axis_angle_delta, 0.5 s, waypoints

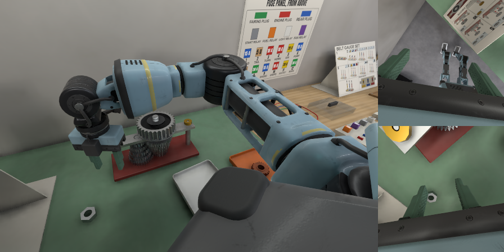R 531 -210 120, 1 -1 -100, -83 -56 0, 52. L 426 261 398, 0 0 -100, 0 -100 0, 110. Base. Head -54 36. Camera 155 -71 492, 48 -65 -58, -81 -59 0

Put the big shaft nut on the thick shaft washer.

right position: -0.3 9.9 -7.4; rotation: -0.01 0.01 1.00 33.4
left position: 0.0 0.0 0.0
base: 0.0 0.0 0.0
head: 0.1 0.0
